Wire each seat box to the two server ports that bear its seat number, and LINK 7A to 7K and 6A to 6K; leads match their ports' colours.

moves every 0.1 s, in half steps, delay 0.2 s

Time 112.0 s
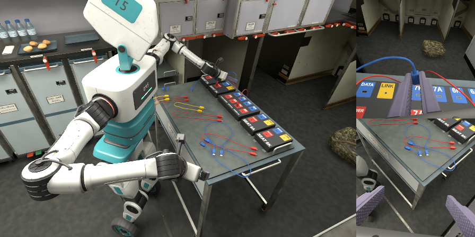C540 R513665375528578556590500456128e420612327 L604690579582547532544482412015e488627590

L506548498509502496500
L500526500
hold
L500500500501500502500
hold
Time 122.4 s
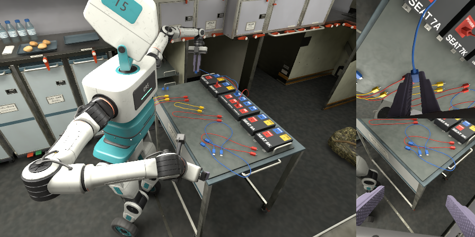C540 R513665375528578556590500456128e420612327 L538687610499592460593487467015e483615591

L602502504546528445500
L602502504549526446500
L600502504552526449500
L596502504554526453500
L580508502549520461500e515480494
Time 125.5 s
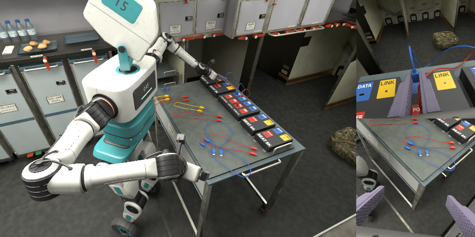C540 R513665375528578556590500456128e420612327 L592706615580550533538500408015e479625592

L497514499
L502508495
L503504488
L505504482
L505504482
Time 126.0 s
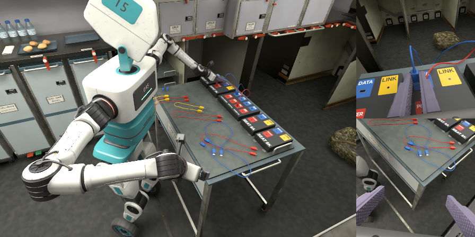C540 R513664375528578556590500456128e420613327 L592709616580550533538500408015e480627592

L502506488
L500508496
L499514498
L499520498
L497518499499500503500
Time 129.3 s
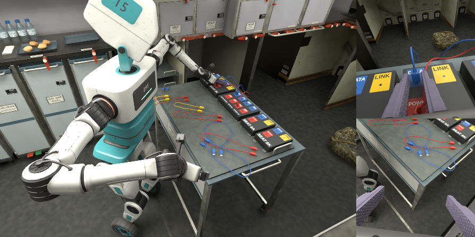C540 R513665375528578556590500456128e420613327 L592712613580550533538500408026e483628591

L451418478496498500500e421462508
L454404470481492497500e425448502
L457408456460484498500e432436495
L455426441445476498500e445440489
L449454433436468499500e449448487
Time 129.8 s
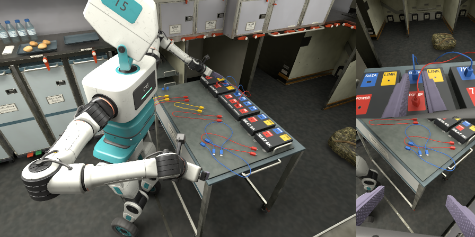C540 R513664375528578556590500456128e420612327 L580694606579553532543489410026e466619593

L445478430433464501500e458464488
L444494431431460502500e460476489
L444500431432458504500e463484490
L444500431435456506500e466490491
L444502431437454510500e468494492
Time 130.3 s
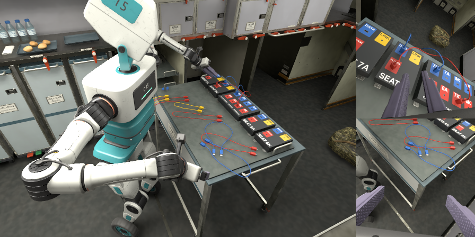C540 R513665375528578556590500456128e420612327 L565685587570568519567445451026e452607590

L446502432438454512500
L444502433440452513500
L444502433443450514500
L446506432444450516500
L447512434445448520500e484510498
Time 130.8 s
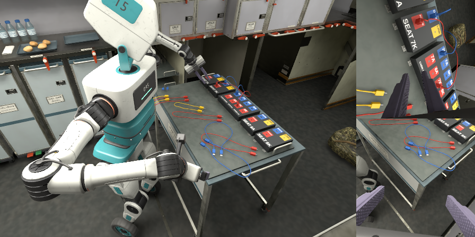C540 R513665375528578556590500456128e420612327 L550685568558581504579442520026e443605587

L448520435447448523500e489512500
L449532439449448524500e496508502
L454548446456450524500e507510506
L466564456462456523500
L478568475474468516500
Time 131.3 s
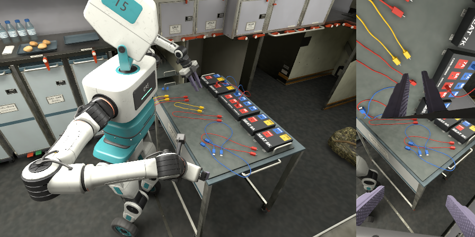C540 R513664375528578556590500456128e420612327 L535690550544589486561482577026e439607587

L491562489488486507500
L497542497
hold
hold
L500500500
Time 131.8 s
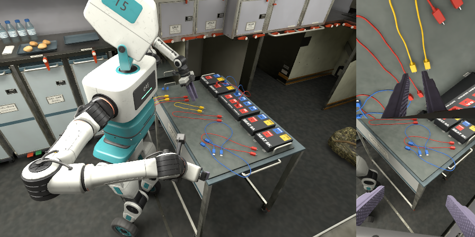C540 R513665375528578556590500456128e420612327 L531705545539590480546500589026e446610589

hold
hold
B499500504
B499500514
B500500529
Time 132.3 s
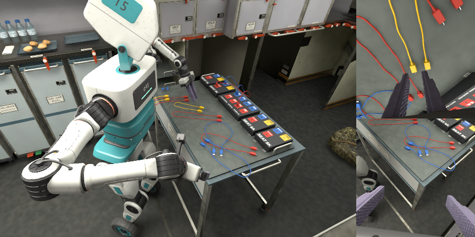C540 R513665375528578556590500456128e420612327 L531705545539590480546500589026e446610589

R501500502 L499500503 B501500543
R503500503 B500500555
L499500503 B500500564
L499500503500498500500 B500500569
B500500570
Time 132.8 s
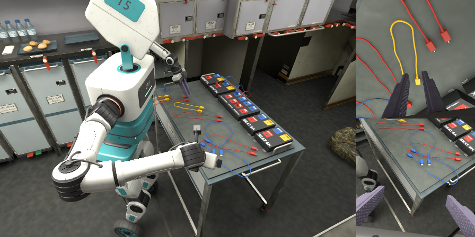C540 R526665389519578560595500470128e438612327 L518705559542590486532500595026e429610590

B500500568
B500500563
B500500554
B500500543
B500500529
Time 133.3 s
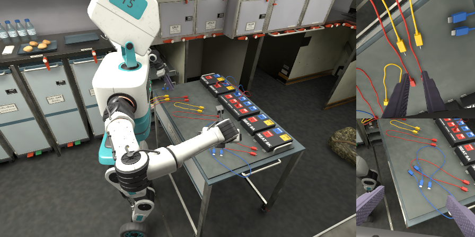C540 R542664415503578563600500495128e473612333 L490705579544590498506500600026e397610585

R499500498 L502500499 B500500514
R498500496 L504500498
L502500499500502500500
hold
hold
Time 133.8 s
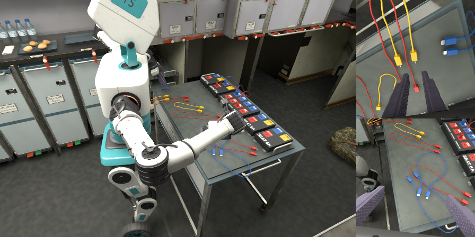C540 R545665423498578563600500503128e485612337 L482705582544590501498500600026e385610581

L498518501500500500495
L498536501
L498550501
L496556502
L498554501
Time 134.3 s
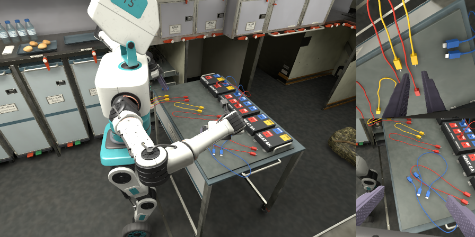C540 R545665423498578563600500503128e485612337 L482711582544590500499500600021e387611583

L500544500
L498532501e508522509
L498522501
L500512500
hold
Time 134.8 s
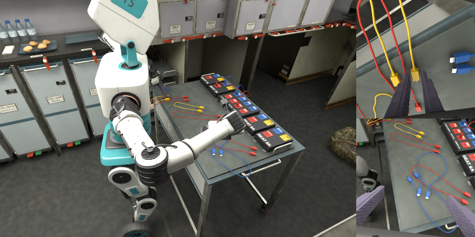C540 R545664423498578563600500503128e485612337 L481723583544590500499500600021e392617588

hold
hold
hold
hold
hold
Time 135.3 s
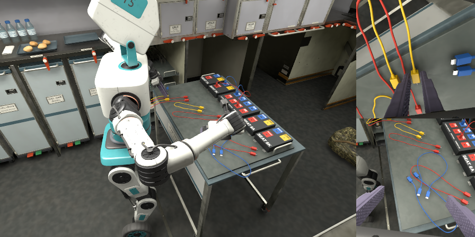C540 R545665423498578563600500503128e485612337 L481724583544590500499500600021e392618588

L503500501
hold
hold
hold
L500498500500500500479
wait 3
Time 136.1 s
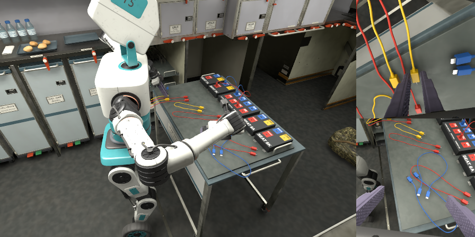C540 R545665423498578563600500503128e485612337 L482723583544590500499500600021e392618589

hold
hold
hold
hold
L511494504
L532480512
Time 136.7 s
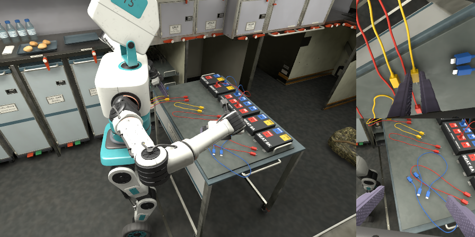C540 R545665423498578563600500503128e485612337 L482723583544590500499500600015e392618588

L556478524
L582484534e559524535
L582464534e549526527
L559418525e511508506
L538386516504500498500e491498495
